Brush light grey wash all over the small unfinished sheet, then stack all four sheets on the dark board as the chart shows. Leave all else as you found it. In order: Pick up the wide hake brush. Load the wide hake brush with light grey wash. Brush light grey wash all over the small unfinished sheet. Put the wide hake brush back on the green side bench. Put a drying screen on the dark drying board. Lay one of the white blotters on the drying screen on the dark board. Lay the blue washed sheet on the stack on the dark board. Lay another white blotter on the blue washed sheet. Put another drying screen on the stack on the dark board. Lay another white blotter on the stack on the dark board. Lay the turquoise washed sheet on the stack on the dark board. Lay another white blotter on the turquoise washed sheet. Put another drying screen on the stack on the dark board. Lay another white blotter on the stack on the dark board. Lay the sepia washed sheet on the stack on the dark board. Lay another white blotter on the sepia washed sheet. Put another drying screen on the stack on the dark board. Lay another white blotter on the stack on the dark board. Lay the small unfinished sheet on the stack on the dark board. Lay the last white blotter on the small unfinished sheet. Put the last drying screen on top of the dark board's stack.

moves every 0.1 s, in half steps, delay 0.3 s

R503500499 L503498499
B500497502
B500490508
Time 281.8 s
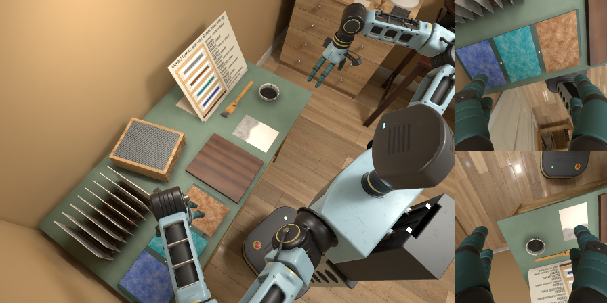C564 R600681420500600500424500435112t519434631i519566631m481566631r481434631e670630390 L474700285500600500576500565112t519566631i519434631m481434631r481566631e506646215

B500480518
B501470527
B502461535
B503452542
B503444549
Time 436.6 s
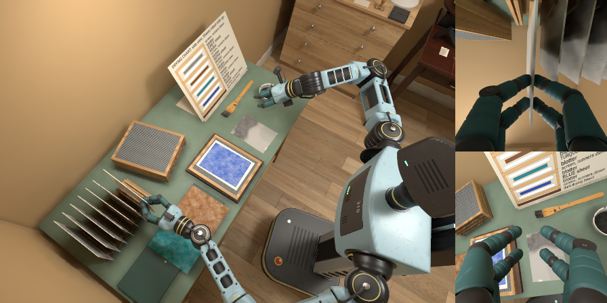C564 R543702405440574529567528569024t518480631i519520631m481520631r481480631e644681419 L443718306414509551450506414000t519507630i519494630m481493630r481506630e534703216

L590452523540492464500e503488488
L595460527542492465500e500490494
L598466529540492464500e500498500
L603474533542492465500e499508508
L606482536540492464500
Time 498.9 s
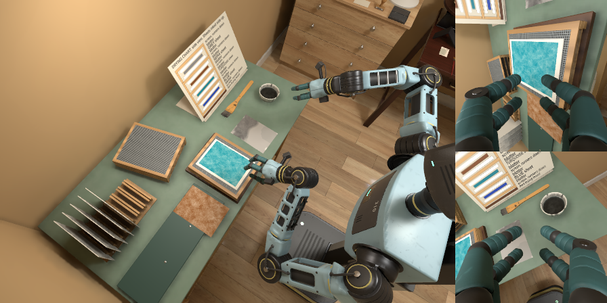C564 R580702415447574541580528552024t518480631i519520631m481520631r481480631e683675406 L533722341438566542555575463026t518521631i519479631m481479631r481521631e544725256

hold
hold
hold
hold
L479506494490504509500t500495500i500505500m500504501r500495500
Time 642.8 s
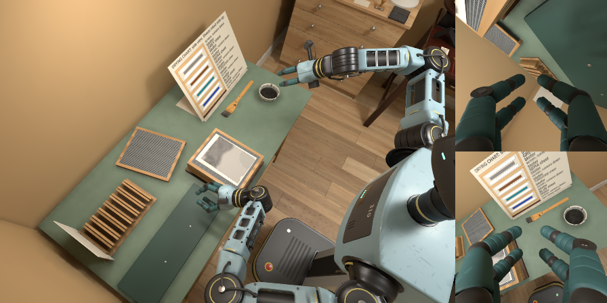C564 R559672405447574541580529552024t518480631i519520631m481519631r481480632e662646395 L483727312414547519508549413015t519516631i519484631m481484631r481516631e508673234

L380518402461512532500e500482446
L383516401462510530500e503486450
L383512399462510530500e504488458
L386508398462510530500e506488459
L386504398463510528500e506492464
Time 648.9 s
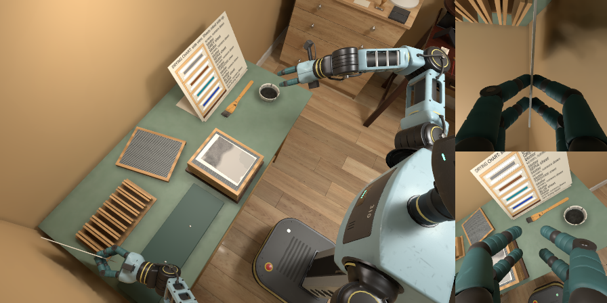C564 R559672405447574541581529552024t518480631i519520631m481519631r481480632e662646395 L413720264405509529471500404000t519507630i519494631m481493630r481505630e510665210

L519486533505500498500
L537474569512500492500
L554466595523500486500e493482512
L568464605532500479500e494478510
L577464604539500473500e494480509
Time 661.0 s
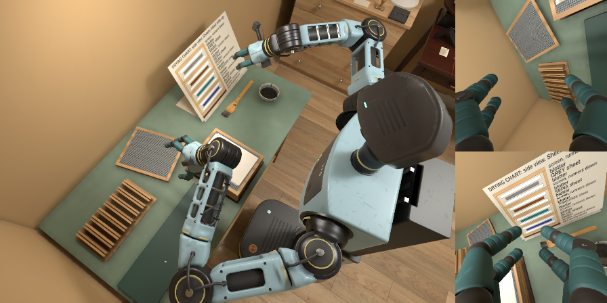C564 R521677426442574534574529561024t518480631i519520631m481519631r481480632e625650430 L471688333440574529537558428089t519553631i519447631m481447631r481553631e489663244

R501558496e497560501 L503560499e500562500
R501554498e497556501 L501556498e500558500
R503552499e497554501 L501554498e500554500
R503548499e498550499 L501548498e500550500
R503550499e498552499 L501550496e500552500
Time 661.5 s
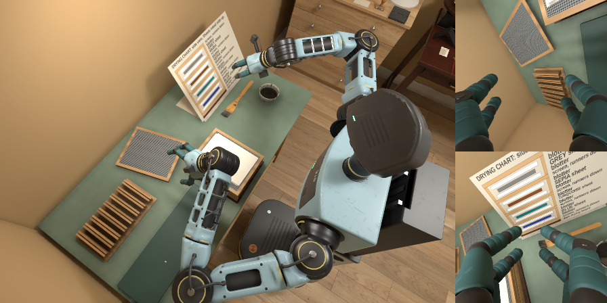C564 R521689426442574534574529561024t518480631i519520631m481519631r481480632e625661430 L471700333439574529537558428089t519553631i519447631m481447631r481553631e489675244

R501554496e497556501 L503552497e500556500
R501550498e497554501 L503550497e499554502
R501554498e497554501 L503554499e499556502
R501554498e498554499 L501554498e499554502
R501556496e497558501 L501558498e500558500
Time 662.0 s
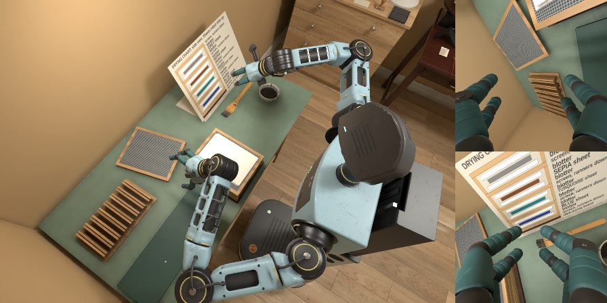C564 R521699426442574534574529561024t518480631i519520631m481519631r481480632e625672430 L471710333439574529537558428089t519553631i519447631m481447631r481553631e489685243

R501552496e497556501 L501554498e500556500
R501550498e497552501 L501552498e500554500
R501548498e498550499 L501548498e500550500
R503546499e498552499 L501546498e499552502
R503540499e497550501 L501540498e497550501
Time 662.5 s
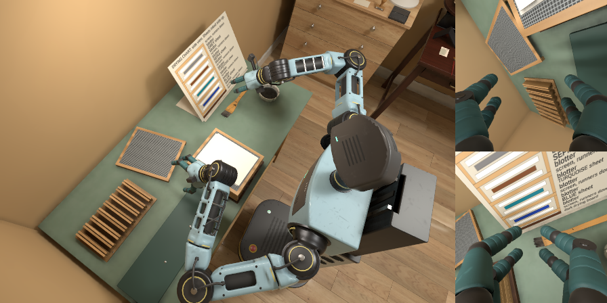C564 R521709426442574534574529561024t518480631i519520631m481519631r481480632e625682430 L471721333439574529537558428089t519553631i519447631m481447631r481553631e489695243

R503528499e494538500 L501528498
hold
hold
hold
hold
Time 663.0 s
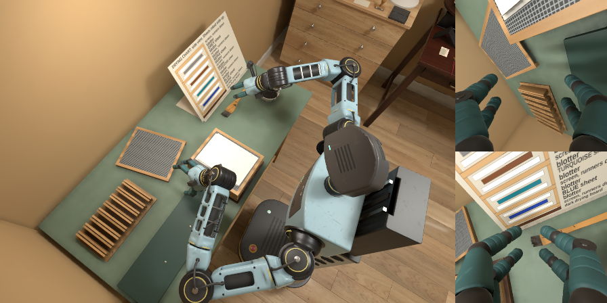C564 R521716427442574534574529561024t518480631i519520631m481519631r481480632e625690430 L471728333440574529537558428089t519553631i519447631m481447631r481553631e489703244

R461512474 L474488496493508506500
R422522453 L446474495485514509500
R384528436 L421466498480520513500
R366528431 L410470505475522514500
R359526432 L409478513474524516500
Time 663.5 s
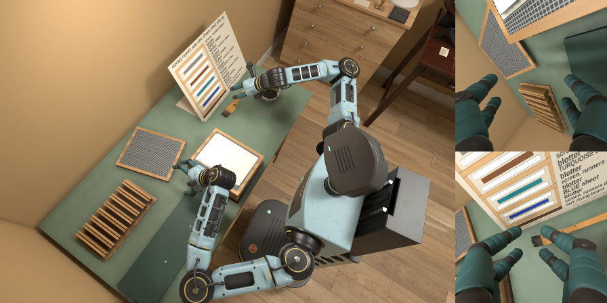C564 R517718424443574534574529561024t518480631i519520631m481519631r481480632e620689430 L468727333439574528534557425089t519553631i519447631m481447631r481553631e489703243

R355524437e344478469 L409484522474524517500
R353524441 L413494529474524517500
R351522446 L411502538475524518500
R352524451500498504500 L413514545475524518500e494492553
R351526453501496507500 L413524549475524518500e495496561
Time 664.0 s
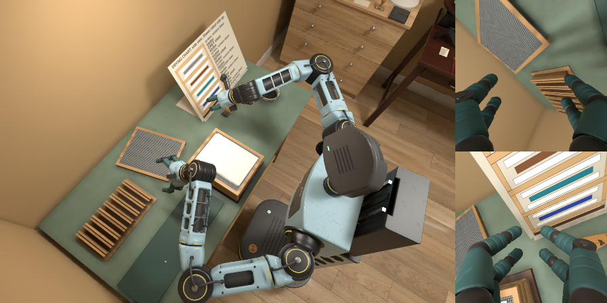C564 R490723413443575534574528561024t518480631i519520631m481519631r481480632e591685428 L451723335436573525517546413089t519553631i519447631m481447631r481553631e488700247

R351528457502492512500 L417534557474524517500e497496566
R352532460502486516500 L420542560476524516500
R355540463503482520500 L424550564476522516500
R357546468504478523500 L428554566479522515500
R363556471505478526500 L434560568479520515500
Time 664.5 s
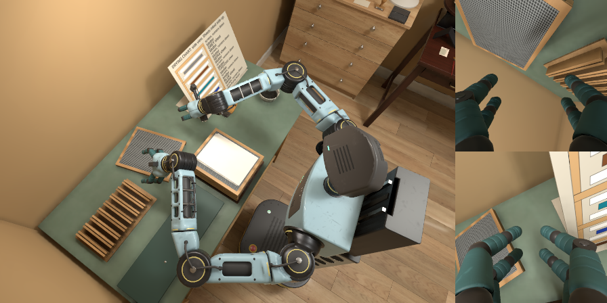C564 R462728405440573533572530563024t518480631i519520631m481519631r481480632e566686415 L434728345433570523499531405089t519553631i519447631m481447631r481553631e487699258

R372560474505478526500 L440558564481520514500
R411548481504482521500 L458544546485514511500
R449528488 L478526528
hold
hold
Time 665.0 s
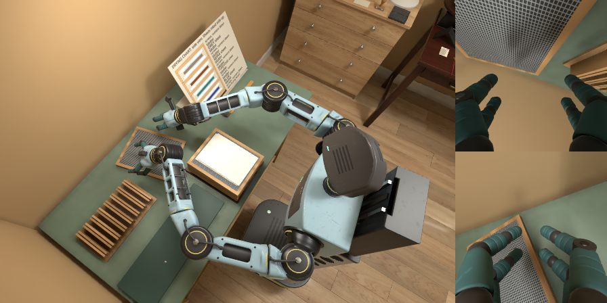C564 R435738399428564525558538572024t518480631i519520631m481519631r481480632e551696399 L420738357430568522485516403089t519553631i519447631m481447631r481553631e489701274

hold
R502500501500500500500
hold
hold
hold
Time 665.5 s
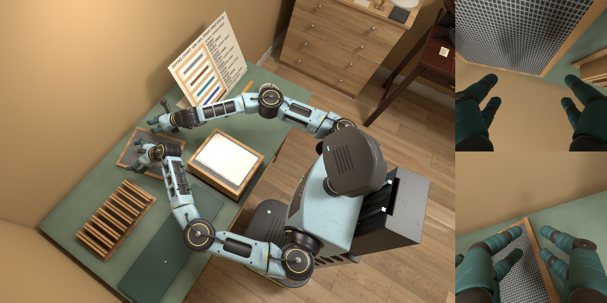C564 R433740399425561524555539574024t518480631i519520631m481519631r481480632e550698397 L419740359429567522483514403089t519553631i519447631m481447631r481553631e490702276

hold
hold
R504498500
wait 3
R506516502 L503514499
R505532504 L501530496
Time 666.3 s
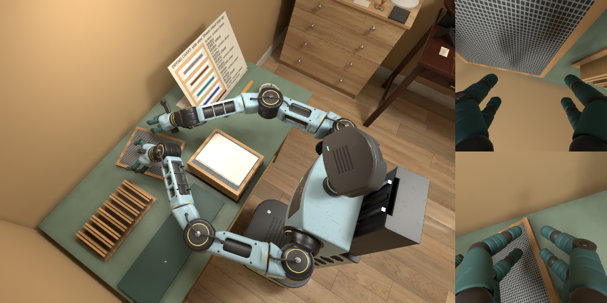C564 R433740399425562524555539574024t518480631i519520631m481519631r481480632e550698397 L419740359429567522483514403089t519553631i519447631m481447631r481553631e490702276

R507546505 L501544496
R505548504 L501548496
R506544500 L501544496
R504536500 L503536499
R503524493 L504524501
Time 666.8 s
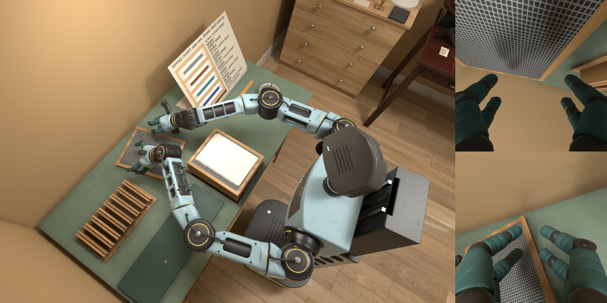C564 R433744399425562524555539574024t518480631i519520631m481519631r481480632e550701396 L419744358429567522483515403089t519553631i519447631m481447631r481553631e490705276

R500514485 L505514509
R497506480 L507506514
R498502478 L508502516
R499500482
hold
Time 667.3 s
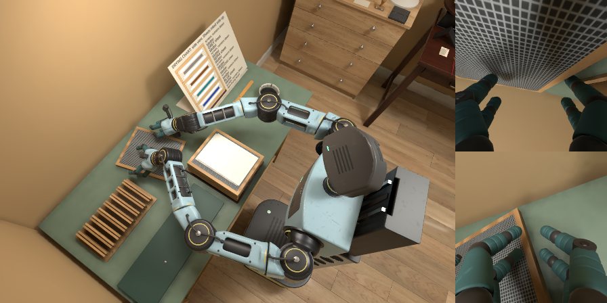C564 R433750399425562524555539574024t518480631i519520631m481519631r481480632e549703395 L419750359429567522483515403089t519553631i519447631m481447631r481553631e491707278

R502500494m500499500
L504498501
R503494497m500497500 L504492501502500501500t500497501
R503486497m500496499 L504486501
R503476497 L504476501t500496501
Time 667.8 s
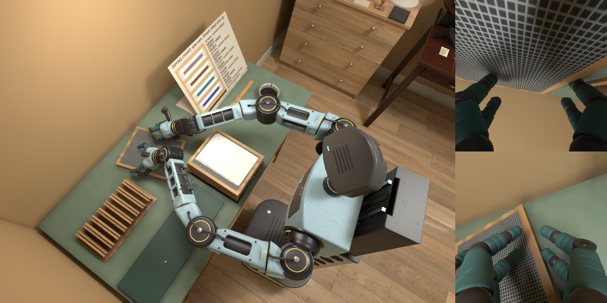C564 R432751397425562524555539574024t518480631i519520631m481523631r481480632e549703394 L420750361429567522483514402092t518555631i519447631m481447631r481553631e491707279

R503466497m500495499 L504466500
R503456497m500494499 L503456499t500495501
R503452497m500493498 L503452499
R503460497m500492498 L503460499e499478504
Rm500492498 Lt501495501
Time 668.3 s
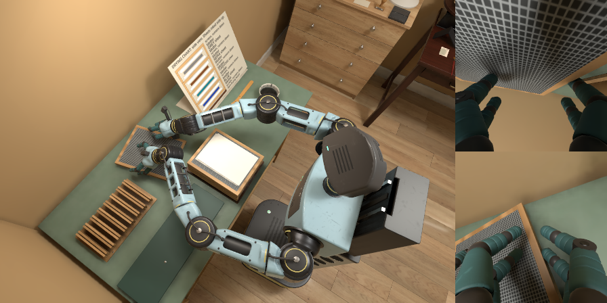C564 R432748396425562524555538574024t518480631i519520631m481523632r481480632e549701394 L420747361429567523483515403092t518555631i519447631m481447631r481553631e491706278

Rm500492498
Rm500491498 Lt501494501
Lt500494500
Rm500491497
R504492495m500491497 L506492502
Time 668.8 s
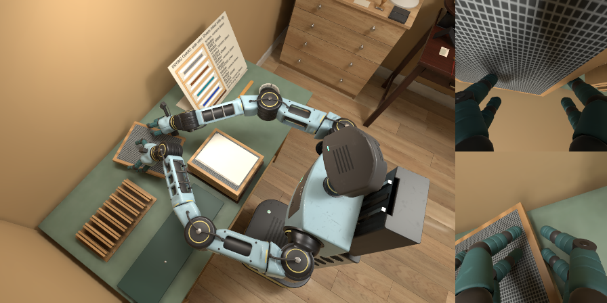C564 R432742397425562524555538574024t518480631i519520631m481523632r481480632e549699395 L420742361429567523483515403091t519554631i519447631m481447631r481553631e491703278

R514464493499502502500m500490497 L513462501500502500500
R525430491 L522430498t500494501
R538402487499504502500m500490497 L533402494500504500500
R548390483500506500500 L542392491502506501500
R559394476498506499500 L552394484502506501500
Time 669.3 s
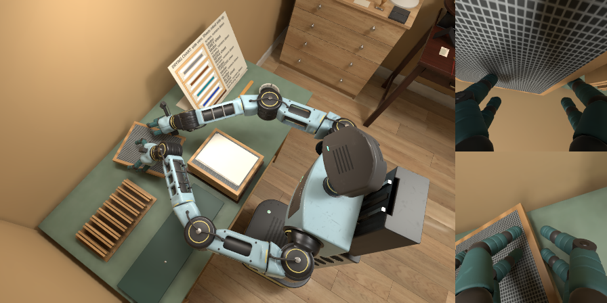C564 R433740397425562524556538574024t518480631i519520631m481522631r481480632e550697397 L420740361429567523482514403091t519554630i519447631m481447631r481553631e490701277

R568404469498508499500m500490497 L560404479501506498500
R578418462m500489497r500500499 L570418472501506498500t500493502e493464454
R584432458498508499500 L578432467501508498500
R592450453498508499500 L585450461500508500500
R596466448498508499500m500489497e536470529 L590466459500508500500t500492501
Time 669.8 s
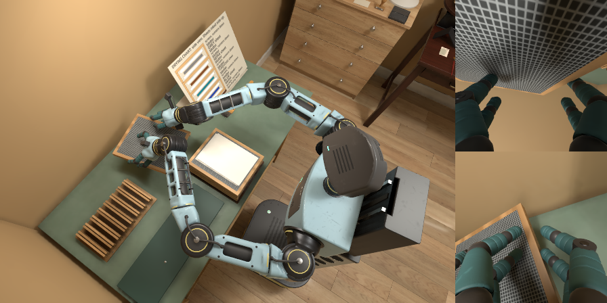C564 R442722393426561527558539572024t518480631i519520631m481521631r481480632e557687405 L428721358430566525479515403091t519554631i519447631m481447631r481553631e488694270

R602480446500508500500e536472528 L593482456500506500500
R599492447500508500500 L593492456501506498500
R575498459 L572498466t500492501
R545500473m500488497
R520500487m500488496 L520500493t500491501
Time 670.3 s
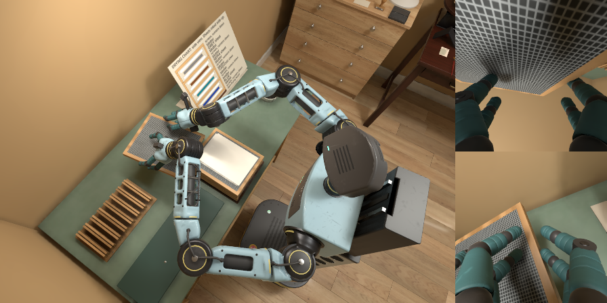C564 R460714385427561531561539569024t518480631i519520631m481521631r481480631e564681412 L444713350431566529474514405091t519554631i519447631m481447631r481553631e487692258

hold
hold
hold
Rm500488496
B499500499
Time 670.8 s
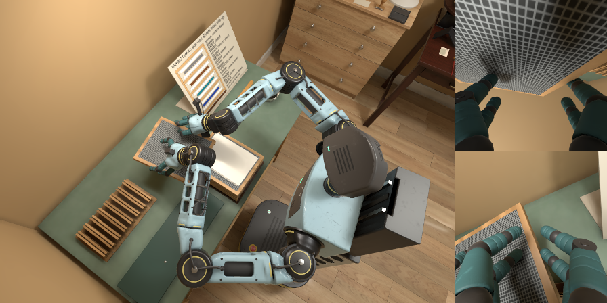C564 R467714382428561533563538568024t518480631i519520631m481521631r481480631e566680413 L451714347432567530472515405090t518553631i519447631m481447631r481553631e487692255

B498499498
B497498496
B495496494
B494496492
B493495491
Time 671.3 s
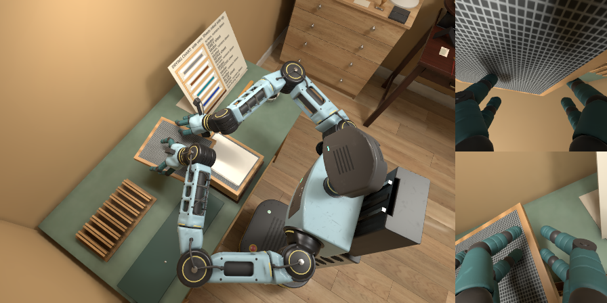C564 R468714382428561533563538567024t518480631i519520631m481520631r481480631e567680413 L451714347432567530472515405090t518553631i519447631m481447631r481553631e488692256

B492495489
B491494489
B491495488
B491494488
Rm500487496 B491494488
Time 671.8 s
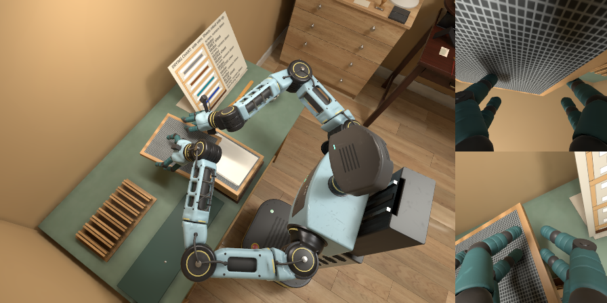C564 R475714387429561535565538565024t518480631i519520631m481520631r481480631e575680415 L457714353433567532469515406090t518553631i519447631m481447631r481553631e491692260

B491494489
Lt501491500 B492495490
B493496491
B494497493
B495497494
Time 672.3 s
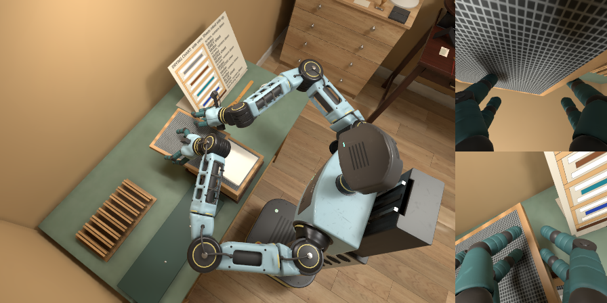C564 R484714392431561538568538563024t518480631i519520631m481520631r481480631e585680416 L465714359434567535465515407090t518553631i519447631m481447631r481553631e495692265

Rm500487495 Lt500491501 B496498496
B498498497
B499499498
Lt500491502 B498498497
B497498496
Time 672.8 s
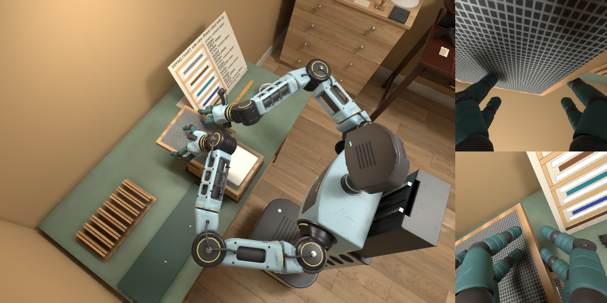C564 R489714395431561539569538561024t518480631i519520631m481520631r481479631e590680416 L469714362435567536463514408090t519553630i519447631m481447631r481553631e496692267

Rr500501501 Lt500491502
hold
hold
hold
Rm500487496
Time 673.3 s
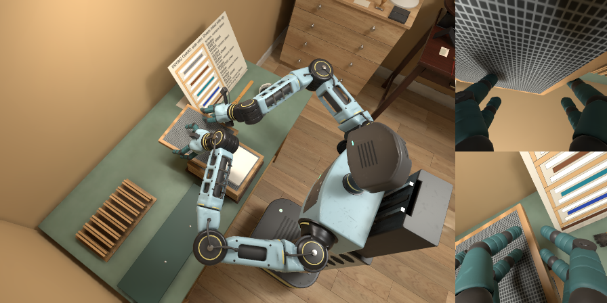C564 R491714396432561540570538560024t518480631i519520631m481520631r481480631e592680416 L471713363435567537462514409090t519553631i519447631m481447631r481553631e497692268

hold
Rr500501499
hold
Rm500487496
hold
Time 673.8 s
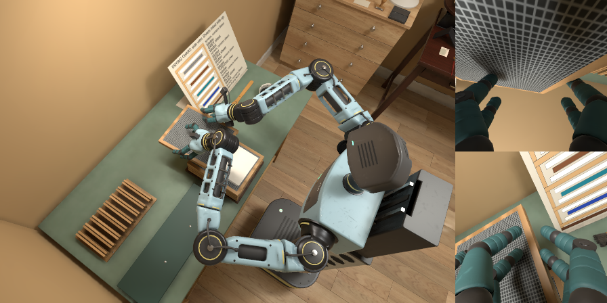C564 R491714396432561540570538561024t518480631i519520631m481520631r481480632e592680416 L471714363436567537462515408090t519553631i519447631m481447631r481553631e497692268

R520502482 L522502489500502500500
R552510461497504501500 L553510470500504500500
R585520439497506501500 L582520451500506500500
R607526427498508499500 L602526440503508499500
R619530425498508499500 L612530437501508498500t500491501
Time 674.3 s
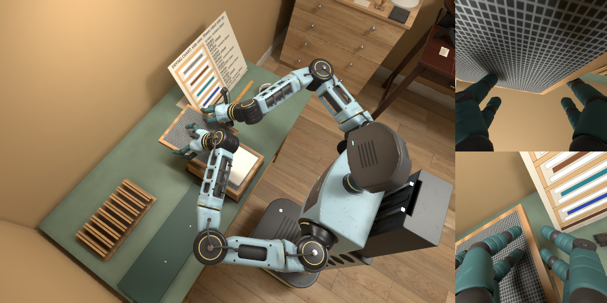C564 R492714395432561540570538560024t518480631i519520631m481520631r481480631e593680417 L472714363436567537462514409090t519553631i519447631m481447631r481553631e497692267

R622532428498508499500 L616532441501508498500
R605526443498508499500r500499500 L601526452e501504481
R571516462e501494498 L570518470
hold
hold
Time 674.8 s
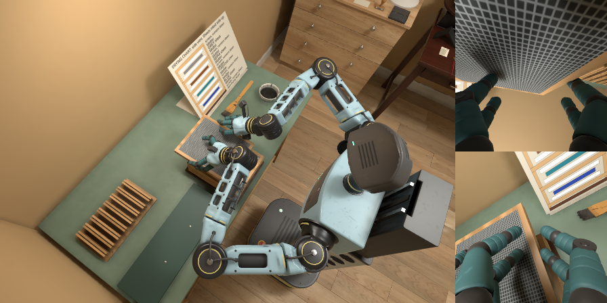C564 R512719383433561543572539557024t518480631i519520631m481521631r481480631e596681419 L490719352437566541457515411090t519553631i519447631m481447631r481553631e497695259

hold
hold
hold
R503500493 L506500500
R504504491 L507502499t500490501
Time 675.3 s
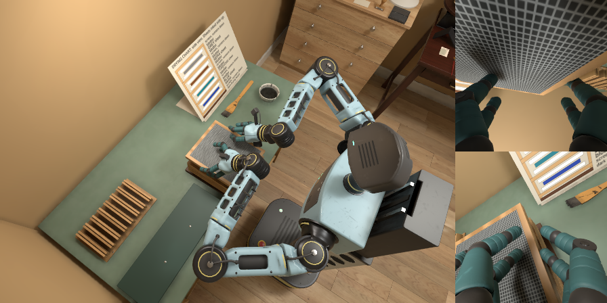C564 R518721380435562544574538556024t518480631i519520631m481520631r481480631e596680419 L496721349438567541456514411090t518553631i519447631m481447631r481553631e497694258

R504514491 L508512497
R504522491 L507522499t500490500
R503530493 L506528500
R500532494m500486496 L504532501
R500528496 L504528501
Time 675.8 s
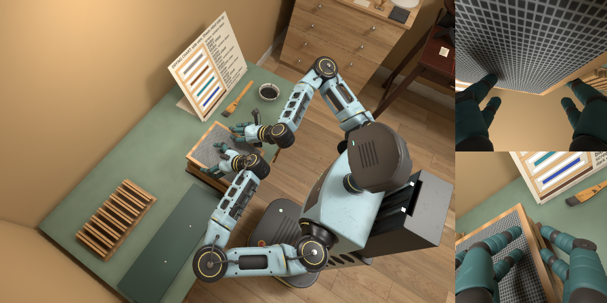C564 R519722380435562544574538556024t518480631i519520631m481520631r481480631e596680419 L497722348438567541456514411090t518553631i519447631m481447631r481553631e497695258

R500524496 L504524501
R500516496m500486495 L504516501
Lt500491502
hold
Rm500486495
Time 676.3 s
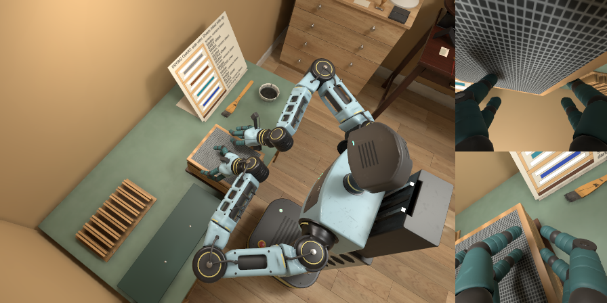C564 R519728379435562544574538556024t518480631i519520631m481520631r481480631e595683419 L497727348438567541456514411090t518553630i519447631m481447631r481553631e497697257

hold
hold
R504498501 L501498496t501490502
R507496505 L497496492
R510492508 L496492490t501490501
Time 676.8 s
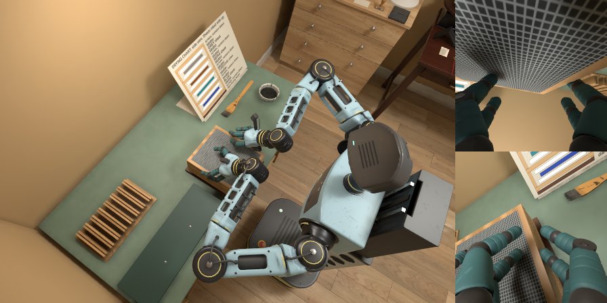C564 R519728379435562544574538556024t518480631i519520631m481520631r481480631e595683419 L497728348438567541456514411090t518553631i519447631m481447631r481553631e497698257

R510486508r500501500 L494488489
R509474510m500490496 L496476490t501495500
R509462510m500493497 L496464490t501498500
R510450508m500496499r500502500 L496450490t500499500
R508444507m500500501r500501500 L496442490t500501500
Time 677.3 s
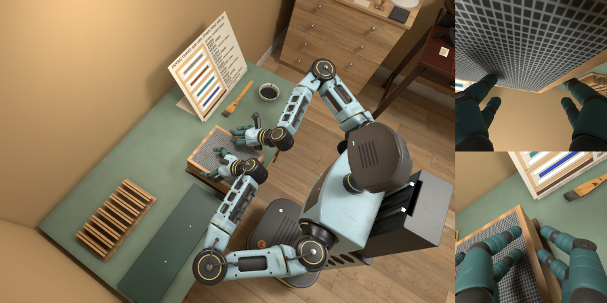C564 R520727381435562544574539556024t518480631i519520631m481514629r481478631e597683420 L496727347438567541457515411084t519547632i519447631m481447631r481553631e497697255

R507440509m500507503 L496438490t499505500
R507440509m500510503 L496440490t499507499
R506454507m500509502 L499454493
L500472496
hold
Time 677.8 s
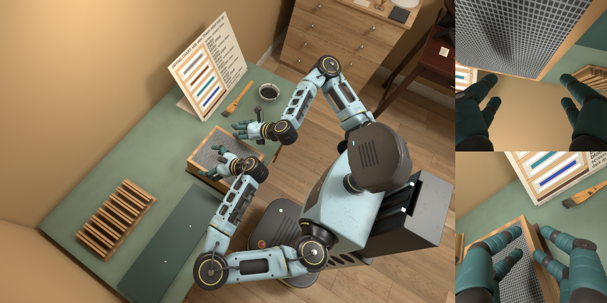C564 R521718382435562544574539555024t518480631i519520631m481513629r481480631e601679421 L495718345438567541457515411086t519549632i519447631m481447631r481553631e498693253

hold
hold
R503498499
R504496500 L501496496
R515484510 L497484481
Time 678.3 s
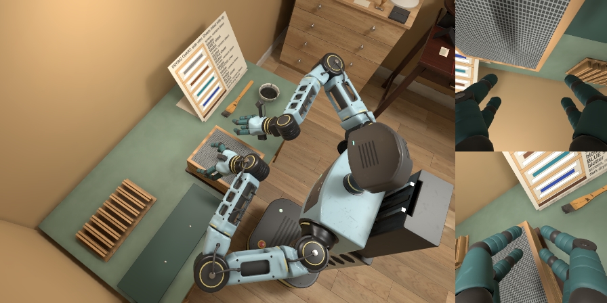C564 R521714383435562544574539555024t518480631i519520631m481520631r481480631e602678421 L494713344438567541457515411090t518553631i519447631m481447631r481553631e498692253

R528470522 L492470467
R539458531 L487458452
R546450536 L488452445
R547450538 L485450442
R547450538e567492516 L484450444
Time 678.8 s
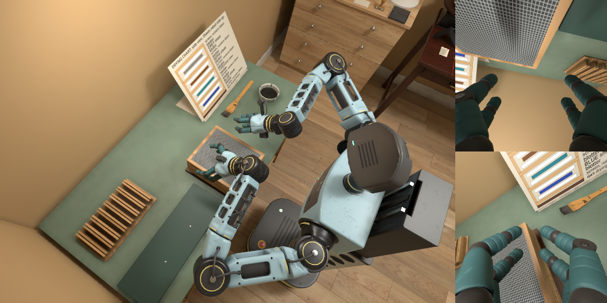C564 R524710386434562544574539555024t518480631i519520631m481520631r481480631e606677423 L493710340438567541457515411090t518553631i519447631m481447631r481553631e499691249

R547450538e568490512 L482450443
R545452538 L485452446
R534464527 L490464459
hold
hold
